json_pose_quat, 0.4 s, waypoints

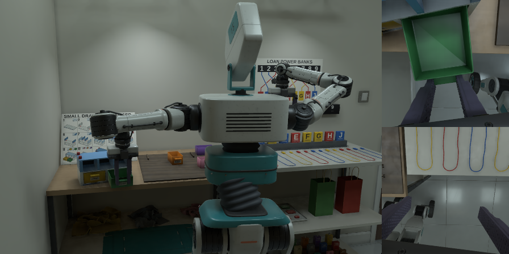R 420 -300 1138, 0 0 -100, 0 -100 0, 128. L 203 487 900, 7 3 -100, 29 -96 -1, 39. Base. Camera -1219 321 1416, 98 -9 -19, -9 -100 1
{"right": {"position": [0.420, -0.300, 1.138], "rotation": [0.000, -1.000, 0.000, 0.000], "gripper": 0.128}, "left": {"position": [0.203, 0.487, 0.900], "rotation": [0.009, -0.988, -0.146, -0.038], "gripper": 0.039}, "base": [0.000, 0.000, 0.000]}

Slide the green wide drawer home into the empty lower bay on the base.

{"left": {"position": [0.245, 0.497, 0.908], "rotation": [0.005, -0.987, -0.162, -0.008], "gripper": 0.029}}
